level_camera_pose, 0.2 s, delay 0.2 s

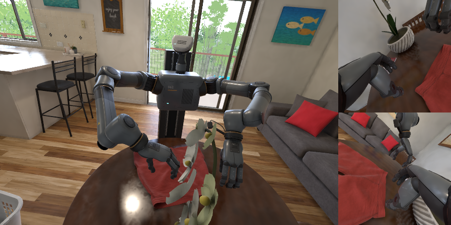R 15 438 404, 17 98 -1, 98 -17 -6, 57, tips 17 10 124, 27 83 125, 6 83 125, -16 84 121. L 241 448 398, -2 99 -12, 17 12 98, 56, tips 17 -10 123, 27 -83 124, 6 -83 125, -16 -84 121. Camera 1327, 4 45 89, 100 -9 0
R504609351517598499598483494057t500500500i500500500m500500500r500500500 L560612350498599488517512598056t500500500i500500500m500500500r500500500

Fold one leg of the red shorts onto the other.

R507610360516599499599484498051t500503500i500498500m500498500r500498500 L561613353495597477524523594055t500499500m500501500
